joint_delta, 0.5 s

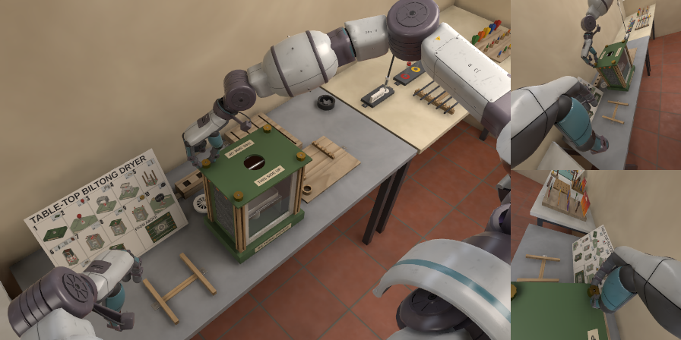R joints 108 16 -118 79 108 -31 -5, 761 122 300, -1 -1 -100, 50 87 -1, 8, tips 16 37 153, 28 75 155, 9 56 87. L joints 55 105 -50 114 122 -54 -41, 458 520 439, 0 0 -100, -70 71 0, 77, tips 21 -9 154, 30 -106 155, 6 -107 154. Torso joints 563. Base. Camera 11 572 1241, 50 -43 -75, -65 -76 0

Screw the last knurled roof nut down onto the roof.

R500500499500500500501508t503495500i498506500m500500500 Lt500500500i500500500m500500500 B500500500
